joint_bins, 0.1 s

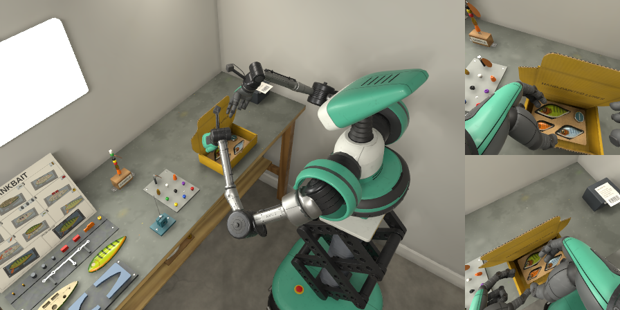R joints 78 19 -49 89 54 -102 114, 581 -5 243, 4 66 -75, 59 -62 -51, 50, tips 15 17 124, 24 84 126, 7 80 125, -10 40 66, -21 39 60. L joints 51 32 -34 103 47 -82 87, 581 80 156, 4 -70 -71, -84 -41 36, 59, tips 15 -6 125, 24 -80 126, 6 -80 125, -10 -40 66, -21 -39 60. Torso joints 244. Base. Camera -160 891 1230, 44 -53 -73, -79 -61 -4

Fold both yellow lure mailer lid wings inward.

135 126 124 119 128 129 109 89 128 131 128 128 125 128 128 125 128 128 128 128 128 128 128 124 133 128 127 136 142 100 103 128 126 128 128 130 128 128 131 128 128 128 128 128 128 128 128 128 128 128
